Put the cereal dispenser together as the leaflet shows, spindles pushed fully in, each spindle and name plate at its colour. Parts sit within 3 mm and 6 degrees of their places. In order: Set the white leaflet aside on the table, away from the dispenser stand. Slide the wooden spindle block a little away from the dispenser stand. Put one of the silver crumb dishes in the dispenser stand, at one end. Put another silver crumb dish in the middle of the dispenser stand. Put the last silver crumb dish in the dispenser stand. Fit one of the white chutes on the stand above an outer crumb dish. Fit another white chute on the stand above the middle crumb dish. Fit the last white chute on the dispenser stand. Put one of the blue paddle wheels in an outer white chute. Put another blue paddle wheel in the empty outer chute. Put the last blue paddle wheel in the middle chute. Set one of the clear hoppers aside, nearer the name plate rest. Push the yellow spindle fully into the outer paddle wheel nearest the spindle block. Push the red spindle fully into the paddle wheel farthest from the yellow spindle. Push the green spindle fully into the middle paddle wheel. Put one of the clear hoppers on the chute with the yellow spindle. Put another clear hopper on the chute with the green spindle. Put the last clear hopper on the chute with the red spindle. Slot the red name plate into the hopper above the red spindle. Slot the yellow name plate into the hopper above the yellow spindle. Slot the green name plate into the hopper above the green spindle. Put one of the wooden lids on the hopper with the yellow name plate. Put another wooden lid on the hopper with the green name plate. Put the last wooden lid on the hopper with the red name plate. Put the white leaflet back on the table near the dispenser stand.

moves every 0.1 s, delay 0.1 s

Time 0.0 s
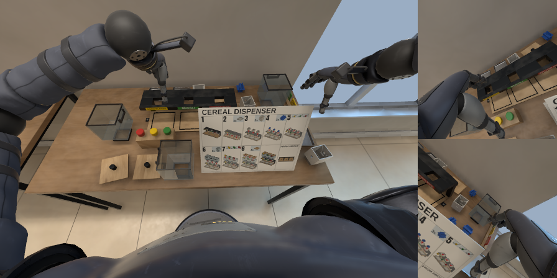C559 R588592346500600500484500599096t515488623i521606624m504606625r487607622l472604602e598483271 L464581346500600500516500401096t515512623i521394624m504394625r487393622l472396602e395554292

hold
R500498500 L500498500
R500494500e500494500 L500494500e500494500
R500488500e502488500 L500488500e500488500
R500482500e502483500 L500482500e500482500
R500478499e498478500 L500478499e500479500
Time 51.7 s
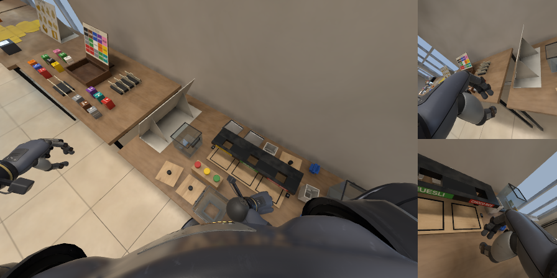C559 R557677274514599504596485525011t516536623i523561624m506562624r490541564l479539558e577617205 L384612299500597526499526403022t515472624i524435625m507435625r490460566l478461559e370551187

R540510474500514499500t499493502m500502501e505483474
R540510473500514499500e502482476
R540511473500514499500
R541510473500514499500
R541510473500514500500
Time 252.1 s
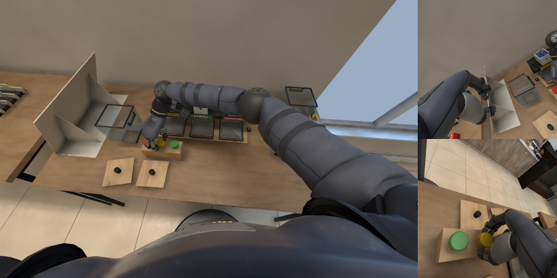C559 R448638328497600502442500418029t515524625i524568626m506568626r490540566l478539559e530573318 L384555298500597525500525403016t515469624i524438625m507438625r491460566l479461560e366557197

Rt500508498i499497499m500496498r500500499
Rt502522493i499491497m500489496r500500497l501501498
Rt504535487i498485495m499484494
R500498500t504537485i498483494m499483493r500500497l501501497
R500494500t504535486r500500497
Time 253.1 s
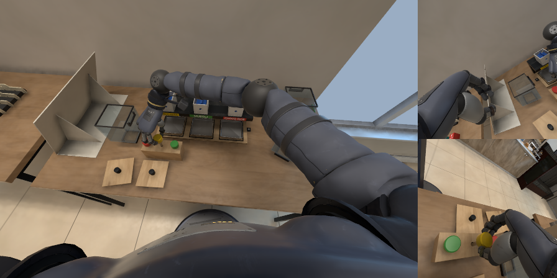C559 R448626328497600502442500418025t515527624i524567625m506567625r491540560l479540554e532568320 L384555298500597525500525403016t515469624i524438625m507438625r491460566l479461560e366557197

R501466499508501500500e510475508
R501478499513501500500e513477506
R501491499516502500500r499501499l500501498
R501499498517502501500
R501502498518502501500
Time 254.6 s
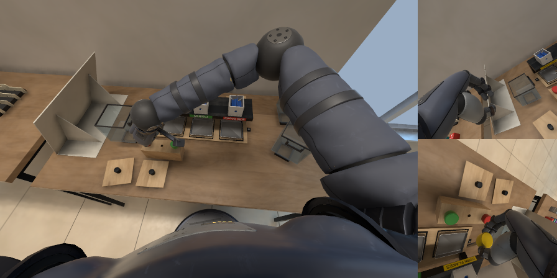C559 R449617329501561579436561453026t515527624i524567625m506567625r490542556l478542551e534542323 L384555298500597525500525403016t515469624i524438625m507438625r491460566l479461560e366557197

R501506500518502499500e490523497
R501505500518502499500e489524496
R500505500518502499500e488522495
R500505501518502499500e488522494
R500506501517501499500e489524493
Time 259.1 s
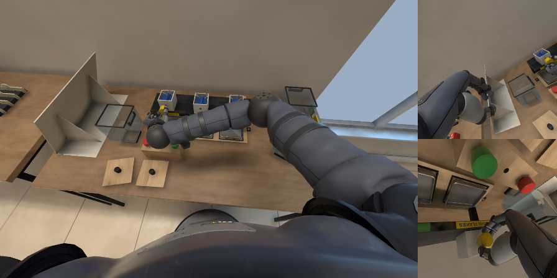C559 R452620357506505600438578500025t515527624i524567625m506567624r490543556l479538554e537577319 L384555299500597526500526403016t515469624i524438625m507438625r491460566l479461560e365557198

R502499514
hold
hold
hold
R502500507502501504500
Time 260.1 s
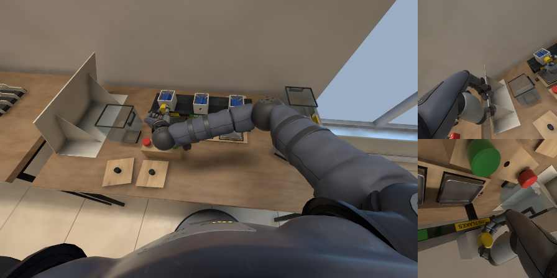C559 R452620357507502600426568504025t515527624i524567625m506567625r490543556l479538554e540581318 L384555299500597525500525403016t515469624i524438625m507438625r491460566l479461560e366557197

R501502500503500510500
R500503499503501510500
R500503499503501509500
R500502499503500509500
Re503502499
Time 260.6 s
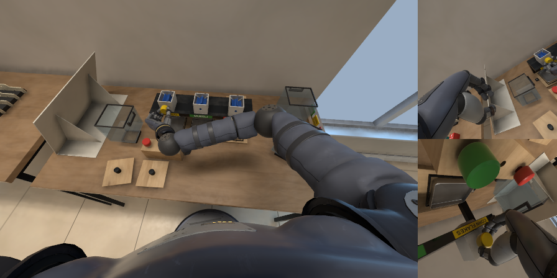C559 R452621357508498600415553508025t515527624i524567625m506567625r490543556l479538554e543586315 L384555298500597525500525403016t515469624i524438625m507438625r491460566l479461560e366557197

hold
hold
hold
Rt502526491i498487496m500487495
Rt501509498i499496499m500495499
Rt500499500i500501500m500501500
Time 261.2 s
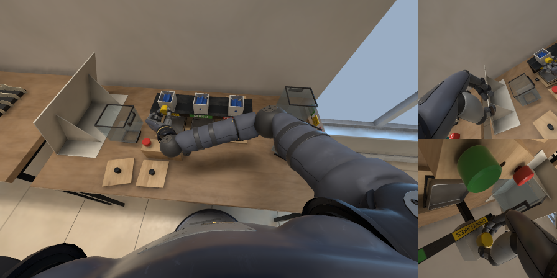C559 R452621357508497600414550508026t515526624i523567625m506567625r490543556l479538554e544587315 L384555298500597525500525403016t515469624i524438625m507438625r491460566l479461560e366557197

Rt500498500i500502500m500502500
Rt500497500i500503500m500503500
R501500500500500501500t500497500i500504500m500504500
Rt500491500i500509500m500509500r500499502l500500502
R500500500t500493500i500507500m500507500r500498506
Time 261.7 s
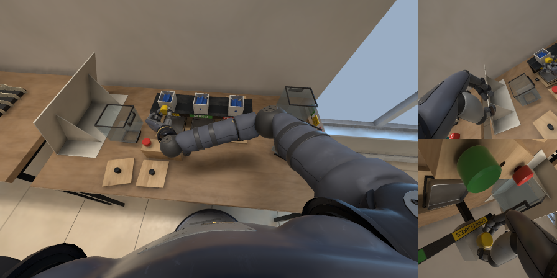C559 R452621357508497600414550508035t515522624i524572625m506572625r490543557l479538554e544587315 L384555298500597525500525403016t515469624i524438625m507438625r491460566l479461560e366557197

Ri500504500r500498506l500501504
Rr500499503
R500500499r500500502l500501503
R500500496r500500502
R500500491r500499503
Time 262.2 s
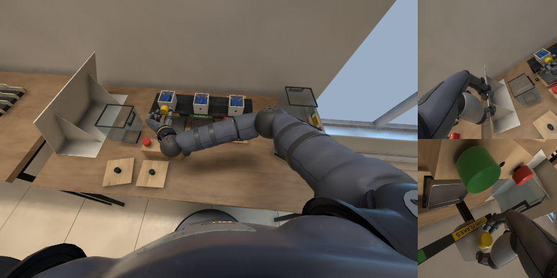C559 R452621356507498600413550508047t515516624i524577625m506578625r490541563l479539559e544587315 L384555298500597525500525403016t515469624i524438625m507438625r491460566l479461560e366557197

R499500486r500500502
R499500482r500500502
R498500481
R498499483
R499499490
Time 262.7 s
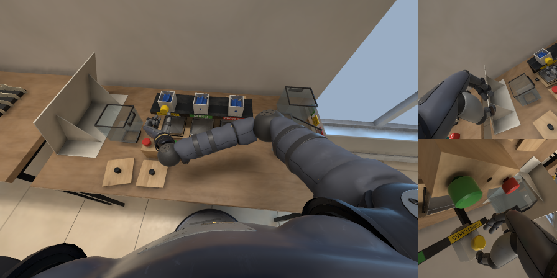C559 R451621347507498600414550508047t515516624i524577625m506578625r490540566l479539559e543590313 L384555298500597525500525403016t515469624i524438625m507438625r491460566l479461560e366557197

hold
hold
hold
R497499498499499502500t500499500i500501500m500501500
R493497496498498504500
R488496494497497506500e496498500
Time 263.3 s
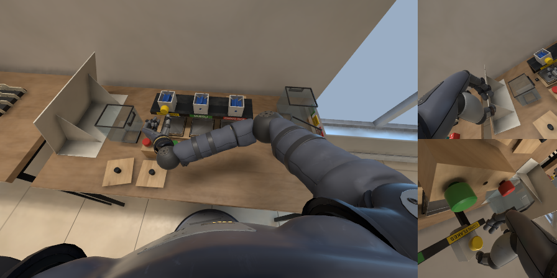C559 R451621346507498600413549507047t515516624i524577625m506578625r490540566l479539559e542590313 L384555298500597525500525403016t515469624i524438625m507438625r491460566l479461560e366557197

R483495493496495509500
R480493491494494512500
R478492490493493513500
R476490489492492513500
R477490489490492513500
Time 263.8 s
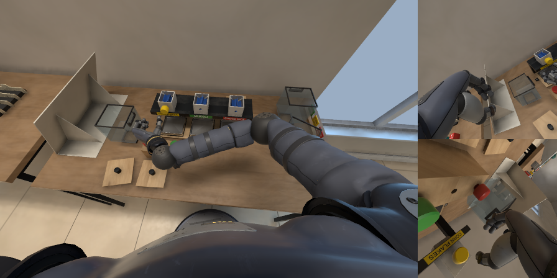C559 R439618341495509599405530493048t515515624i524578625m506579625r490540566l479539559e540591312 L384555298500597525500525403016t515469624i524438625m507438625r491460566l479461560e366557197

R479490490489492512500
R480491491489491512500e500498502
R481492491488491511500
R483494492486492509500
R485496493485493507500
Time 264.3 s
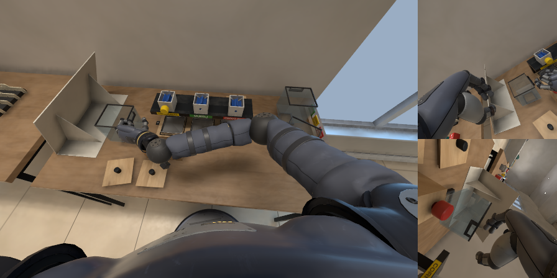C559 R428614336478526594403507475048t515515624i524578625m506579625r490540566l479539559e540590312 L384555298500597525500525403016t515469624i524438625m507438625r491460566l479461560e366557197

R487497493486493507500
R488498493485493506500
R490500495483494504500
R492500496483495502500
R494500495483495502500
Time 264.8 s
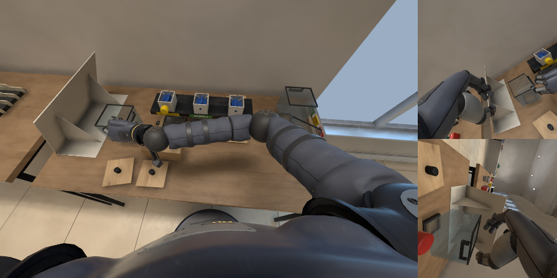C559 R420614332463548579407487465048t515515624i524578625m506579625r490540566l479539559e539588313 L384555298500597525500525403016t515469624i524438625m507438625r491460566l479461560e365557197

R495500496483496501500
R497500498482497498500
R499500498482498497500
R500501498482500496500
R502501498483501495500e495472509
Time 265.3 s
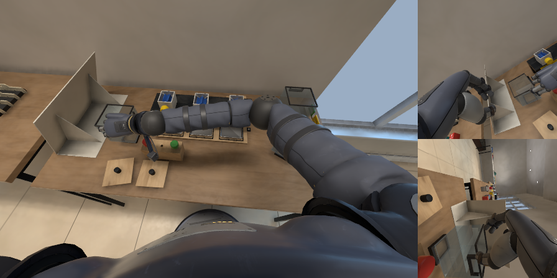C559 R418615329459571557410475465048t515515624i524578625m506579625r490540566l479539559e538578318 L384555298500597525500525403016t515469624i524438625m507438625r491460566l479461560e366557197

R504500500483502494500
R506500501483504494500
R507501501484505493500
R509501501485505492500
R511501501486506492500
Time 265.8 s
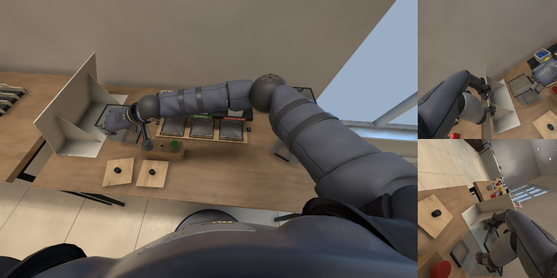C559 R420616328470590533405476478048t515515624i524578625m506579625r490540566l479539559e536565322 L384555298500597525500525403016t515469624i524438625m507438625r491460566l479461560e366557197

R512502501486508491500
R513503502487509491500
R514506503488510491500e500494501
R514511504490510492500
R512517503492508493500
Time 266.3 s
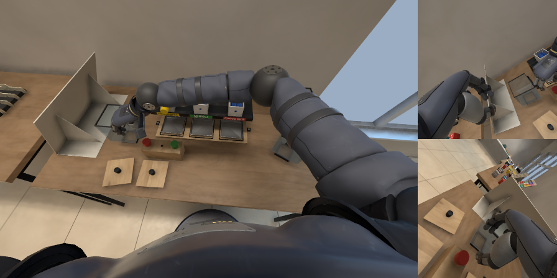C559 R428618328489599511401489498048t515515624i524578625m506579625r490540566l479539559e536561323 L384555298500597525500525403016t515469624i524438625m507438625r491460566l479461560e366557197

R510523502494506495500
R507520501496504497500
R505514501498502498500
R502507501
hold
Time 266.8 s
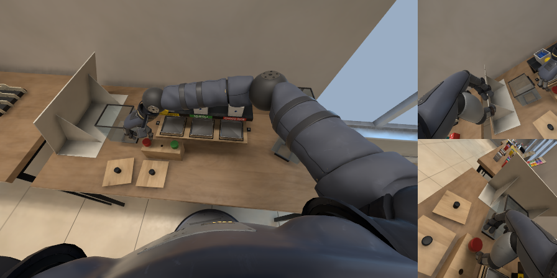C559 R433628329498600502400498509048t515515624i524578625m506579625r490540566l479539559e536565322 L384555298500597525500525403016t515469624i524438625m507438625r491460566l479461560e366557197

R500500499
hold
R500500500
R500504501
R500509500500501500500
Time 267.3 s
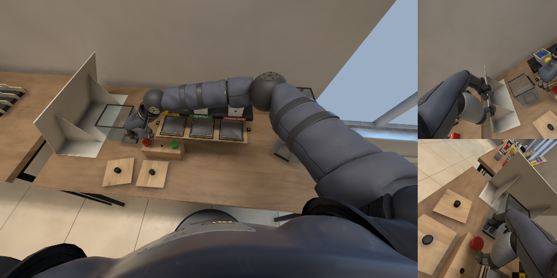C559 R433629329498600502400498509048t515515624i524578625m506579625r490540566l479539559e536565322 L384555298500597525500525403016t515469624i524438625m507438625r491460566l479461560e366557197

R500513500
R500514501
R501514501
R501513500e499505498
R500509500e498502499
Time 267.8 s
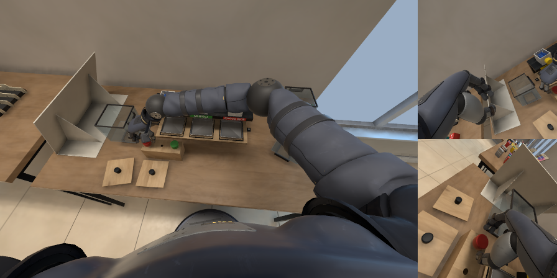C559 R433635329499600502400498510048t515515624i524578625m506579625r490540566l479539559e535569321 L384555298500597525500525403016t515469624i524438625m507438625r491460566l479461560e366557197

R500506500
hold
hold
hold
Rt500505500i500496500m500495500
R500500500
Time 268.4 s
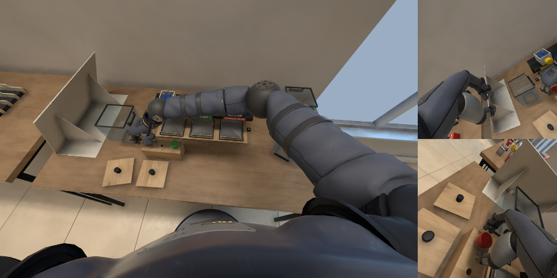C559 R433638329499600502400498510048t515515624i524578625m506579625r490540566l479539559e535570320 L384555298500597525500525403016t515469624i524438625m507438625r491460566l479461560e366557197

Ri500496500
Rt500504500i500496500m500495500
Rt500504500i500496500
Ri500496500m500495500
Rt500503500i500496500m500495500
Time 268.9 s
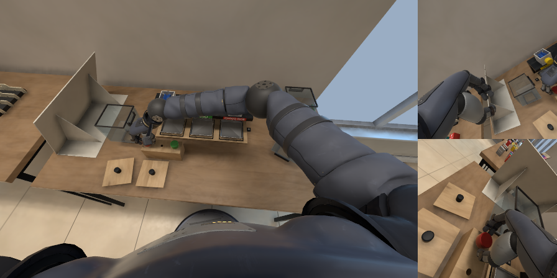C559 R433638329499600502400498510036t515521624i524572625m506571625r490540566l479539559e535570320 L384555298500597525500525403016t515469624i524438625m507438625r491460566l479461560e366557197

Rt500504500i500496500
Rm500495500
Rt500499500i500499500m501500500
Rt501513497i499495499m500494498r500500499l500500499
Rt502527492i499489497m500488495r500500497l500500497
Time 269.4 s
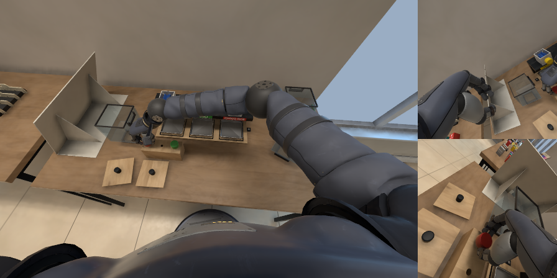C559 R433638329499600502400498510030t515522625i524568625m506567626r490540566l479539559e534570320 L384555298500597525500525403016t515469624i524438625m507438625r491460566l479461560e366557197

Rt504537486i498484495m499483493
Rt503534487i498483495r500500497l501500497
R500498500t503534486i497481494m499481492r500500497l501501498
R500493500l501501498
R500485500r499500497l500500498
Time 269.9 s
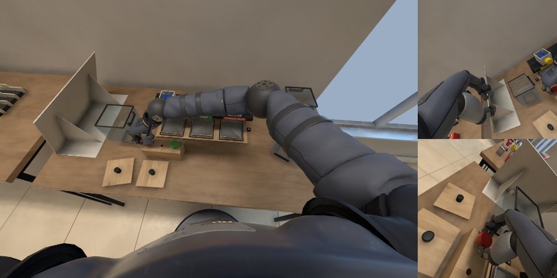C559 R433637329499600502400498510025t516526624i523568625m505566625r491540561l479540555e535569320 L384555298500597525500525403016t515469624i524438625m507438625r491460566l479461560e366557197

R501477500m500482492l500500498
R501468500r500500497l500500498
R500459500e503476506
R505458499502500500500r500501498l500501498e508471507
R516464497507501500500e519473507
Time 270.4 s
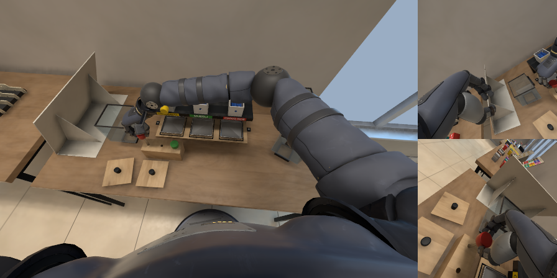C559 R434619329498600503401498510025t516526624i523568625m506566625r490540558l479540552e538558323 L384555298500597525500525403016t515469624i524438625m507438625r491460566l479461560e366557197

R527477497512501500500e527479506
R534491496516501500500t502534486r500501499l500501499e531486505 Le500501500
R537501495517502500500e531495503
R537503495518502501500
R536503495518502501500r499501499
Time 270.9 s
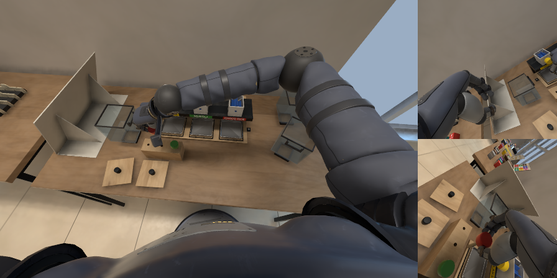C559 R449613328498596529401494512025t516526624i523568625m506566625r490542557l478542551e550553326 L384555298500597525500525403016t515469624i524438625m507438625r491460566l479461560e365557197

R537504495518502500500
R537504495518502499500
R537505495518501499500e525509496
R536505496518501499500e524510495
R536505496518502499500e523515493
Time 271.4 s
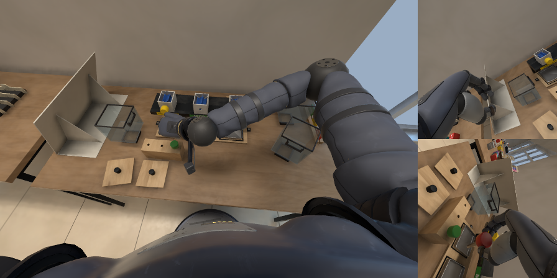C559 R470615327499580560401490512025t516526624i523568625m506566625r489542556l478542551e567558324 L384555298500597525500525403016t515469624i524438625m507438625r491460566l479461560e366557197

R536505496518502499500e522515492
R536506497518502499500e522514491
R536506497519502499500e522515490
R536506497519502499500e522515489
R536506496518502499500e523515487
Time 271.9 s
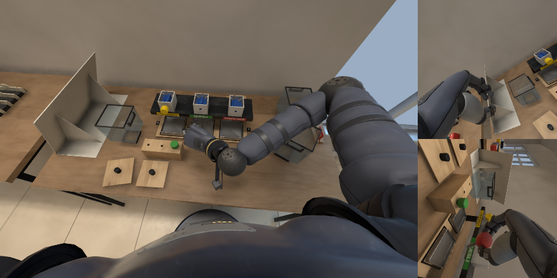C559 R490617326502555583402487512025t516526624i523568625m506566625r489542556l478542551e580566319 L384555298500597525500525403016t515469624i524438625m507438625r491460566l479461560e366557197

R536506497518502499500e529519481
R536506497518502499500e535524473
R537506497519502499500e538524468
R536506497518502499500e537520466
R534506498517502498500e533515465
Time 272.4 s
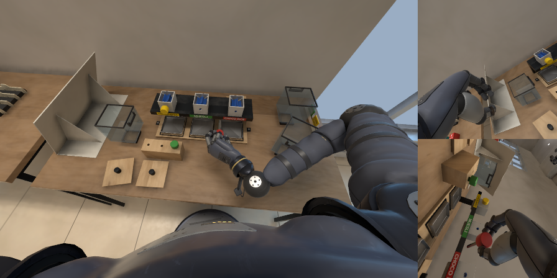C559 R511619324506524597402485510025t516526624i523568625m506566625r489542556l478542551e597577307 L384555298500597525500525403016t515469624i524438625m507438625r491460566l479461560e365557197

R530505501516501498500e528509469
R525505506513501499500e521504476
R518504510509501499500e513501485
R509503512
R504502510502500500500
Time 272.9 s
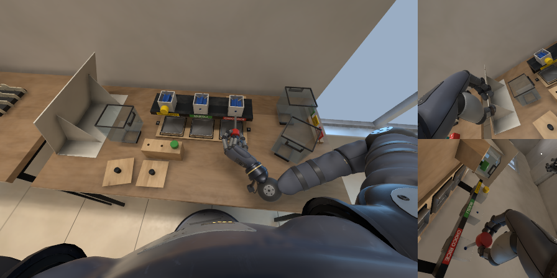C559 R525621327509501600402485509025t516526624i523568625m506566625r489542556l478542551e611581292 L384555298500597525500525403016t515469624i524438625m507438625r491460566l479461560e365557197

R501500506
Rt501534486r500501500
hold
hold
Ri498482494l501498502
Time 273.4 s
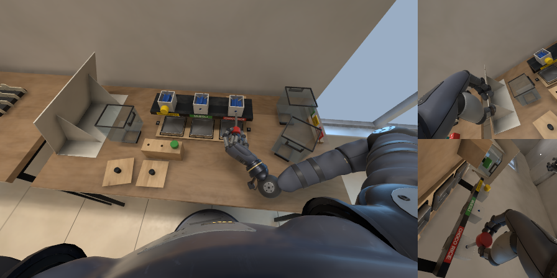C559 R525622329509500600402485509025t515526624i523568625m506566625r490543556l478542551e611580292 L384555298500597525500525403016t515469624i524438625m507438625r491460566l479461560e365557197

hold
Rl502498502
Rl502498502
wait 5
R500499501500499496500
R500499504500499494500
R501499506500499496500
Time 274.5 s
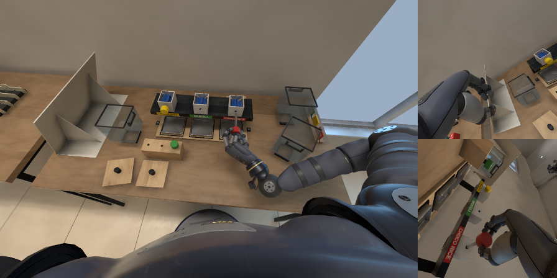C559 R525621330508499600401488508025t515526624i523567625m506566625r490543557l480539554e612580292 L384555298500597525500525403016t515469624i524438625m507438625r491460566l479461560e365557197

R501499506500500498500
R501499507
R500499509499500500500
R501498512497500500500
R502497514497500500500
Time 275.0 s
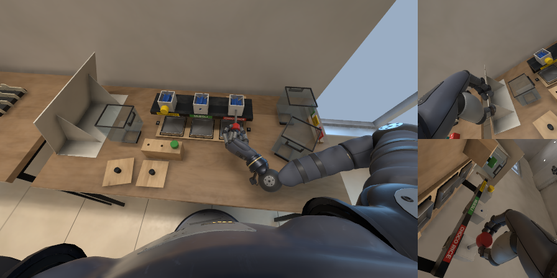C559 R525621334507501600401491508025t514526624i523567625m506566625r490543557l480538554e612578293 L384555299500597525500525403016t515469624i524438625m507438625r491460566l479461560e366557198

R502498512
hold
hold
hold
R502498511498500501500
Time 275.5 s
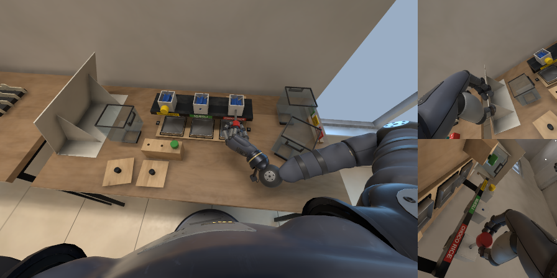C559 R525620336507503600401491507025t514526624i523567625m506566625r490543557l480538554e613576293 L384555299500597526500526403016t515469624i524438625m507438625r491460566l479461560e366557198

R502496517497500501500
R503497522498501500500e500490505
R503499524
R503500525
R503500524
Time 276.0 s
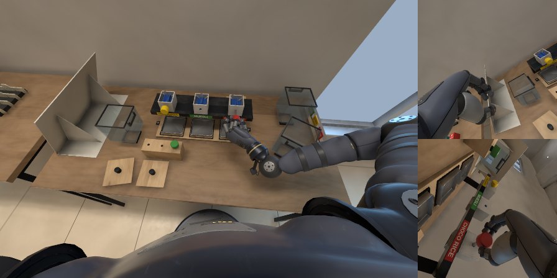C559 R526620344507506600401491508025t514526624i523567625m506566625r490543557l480538554e613573295 L384555299500597526500526403016t515469624i524438625m507438625r491460566l479461560e366557198

R503500522
R503500519
R502500516
R502499514
R501499510
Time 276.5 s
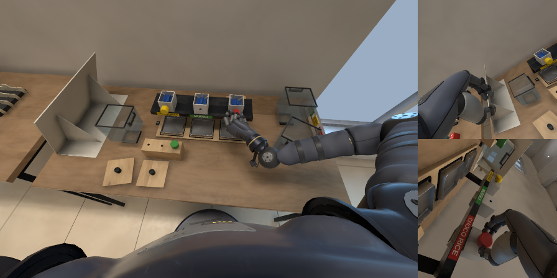C559 R527620351507506600401491508025t514526624i523567625m506566625r490543557l480538554e613572296 L384555299500597526500526403016t515469624i524438625m507438625r491460566l479461560e366557198

hold
hold
hold
R501500504501501504500
R501501501502501508500
R501501500503500510500
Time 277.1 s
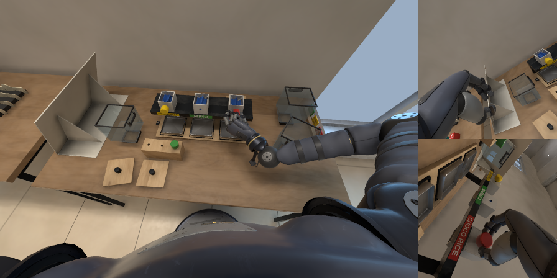C559 R527620351508506600401487508025t514526624i524567625m506566625r490543557l480538554e613573295 L384555299500597526500526403016t515469624i524438625m507438625r491460566l479461560e366557198

R501501500503500510500e495507502
R500502499503501510500
R500502499503501510500
R500502499503500509500
R500502499503500509500
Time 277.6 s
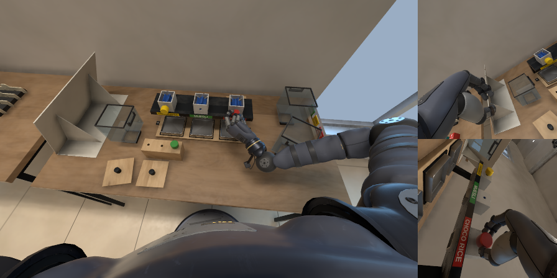C559 R527620350508502600405470508025t514526624i524567625m506566625r490543557l480538554e611576296 L384555298500597525500525403016t515469624i524438625m507438625r491460566l479461560e366557197

R500502498503500510500
R500502498502500509500
R500501499501500505500
hold
hold
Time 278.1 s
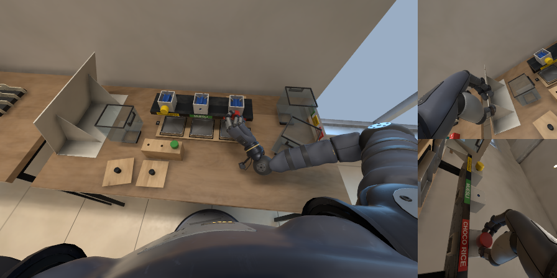C559 R527621350508499600411456506025t514526624i524567625m506566625r490543557l480538554e608581295 L384555298500597525500525403016t515469624i524438625m507438625r491460566l479461560e366557197

Rt501518495i499491498m500491497l500500501
Rt499500500i500499500m500499500l500500501
Rt500498500i500501500m500501500l501500500
Rt500498500i500503500m500502500l501500500
Rt500498500i500504500m500504500
Rt501493500i500509500m500508500r500499502l500500501
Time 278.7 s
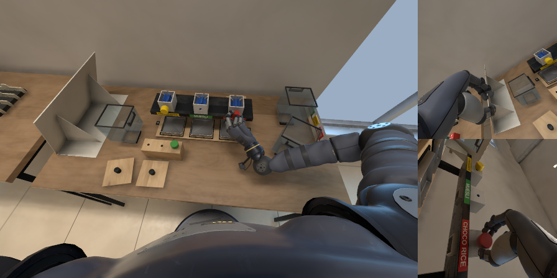C559 R527621350508499600411456506030t513523624i524569625m506568625r490543556l479538554e608581295 L384555298500597525500525403016t515469624i524438625m507438625r491460566l479461560e366557197

Rt501492500i500508500m500509500r500500504l500500502
Rt501494500i500505500r500498506l500501504
Rt501498500r500499503
Rr500497504l500500503
R500500498r500498503
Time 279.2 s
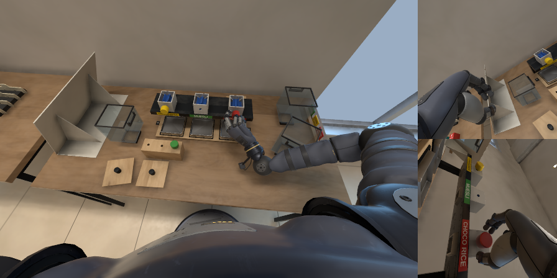C559 R527621350508499600411456506047t514516624i524577625m506578625r490541562l479539557e608581295 L384555298500597525500525403016t515469624i524438625m507438625r491460566l479461560e366557197

R499500494r500499503l500500502
R499500489r500500502
R498499484
R498500481r500500501e500503498
R499500481e498503499
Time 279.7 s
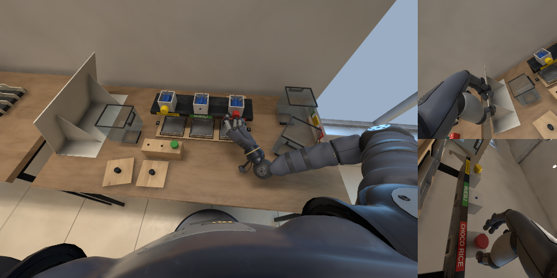C559 R526621345508499600411456506047t515516624i524577625m506578625r490540565l478539560e609582294 L384555298500597525500525403016t515469624i524438625m507438625r491460566l479461560e366557197

R499500486
hold
hold
hold
hold
R497500499498500501500t500499500i500501500m501501500
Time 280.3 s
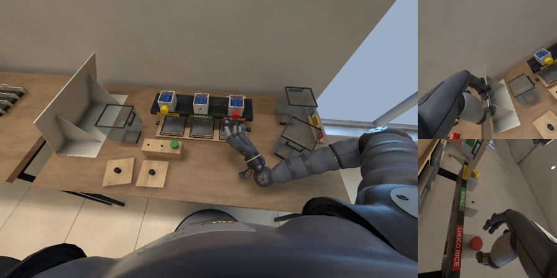C559 R526621339508499600411456507047t515516624i524577625m506578625r490540566l478539560e609583294 L384555298500597525500525403016t515469624i524438625m507438625r491460566l479461560e366557197

R493500498496501501500
R489500497492501501500
R485500497489500501500
R481499497486500501500
R477500496484501502500
